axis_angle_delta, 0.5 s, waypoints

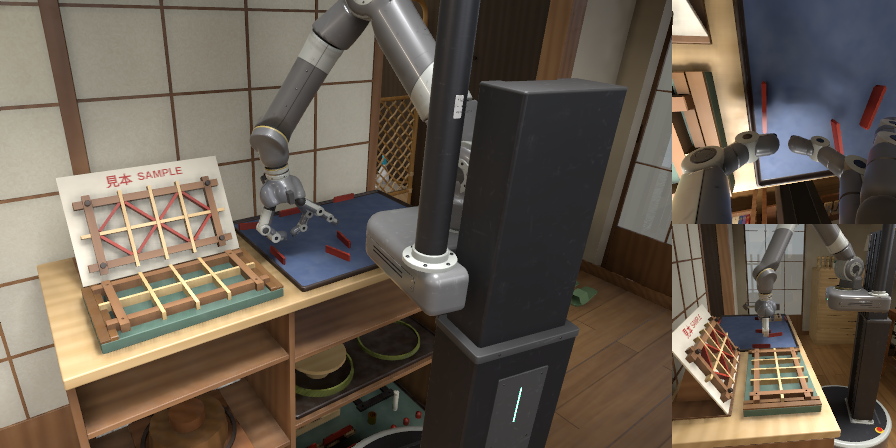R 461 239 877, 2 -16 -99, 14 -98 16, 10, tips 0 -18 157, 30 122 159, 0 15 159, -30 124 157. Base. Camera -650 575 1432, 84 -36 -41, -38 -93 3

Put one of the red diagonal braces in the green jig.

position: 5.1 -17.8 -1.9; rotation: 0.78 0.08 -0.62 9.0; gripper: 1.2; thumb: 0.0 -0.1 0.0; index: 0.0 0.2 -0.2; middle: 0.0 0.2 0.1; ring: 0.0 0.1 -0.1
base: 0.0 0.0 0.0
